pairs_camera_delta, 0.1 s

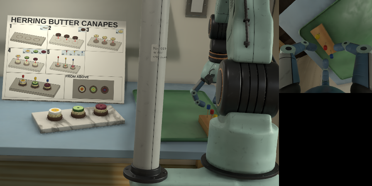R 227 43 1448, -6 94 34, -59 -31 75, 47, tips 0 -32 133, 27 15 133, -27 16 133. Base. Camera 604, 7 -94 -34

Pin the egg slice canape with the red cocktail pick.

position x=+0 y=+1 z=+0 rotation rx=+0.0 ry=+0.2 rz=-0.1 grip=-4 thumb thumb_x=+0 thumb_y=+6 thumb_z=+0 index index_x=-5 index_y=-2 index_z=+0 middle middle_x=+5 middle_y=-3 middle_z=+0
